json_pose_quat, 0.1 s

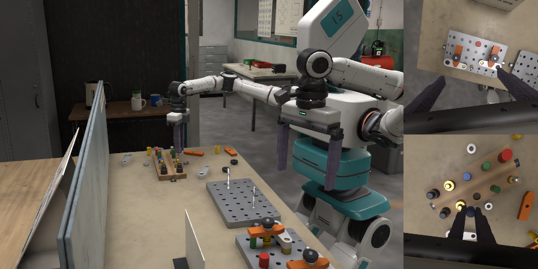R 498 -409 944, 1 0 -100, -75 -66 -1, 21. L 499 360 1127, 0 0 -100, 17 -99 0, 128. Base. Camera 1066 963 1476, -42 -86 -30, -90 44 0
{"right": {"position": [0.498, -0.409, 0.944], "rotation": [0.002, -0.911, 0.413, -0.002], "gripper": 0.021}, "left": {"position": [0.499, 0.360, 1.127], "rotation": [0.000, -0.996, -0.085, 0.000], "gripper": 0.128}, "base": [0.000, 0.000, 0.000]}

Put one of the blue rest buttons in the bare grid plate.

{"right": {"position": [0.486, -0.350, 0.960], "rotation": [0.002, -0.911, 0.413, 0.001], "gripper": 0.001}}
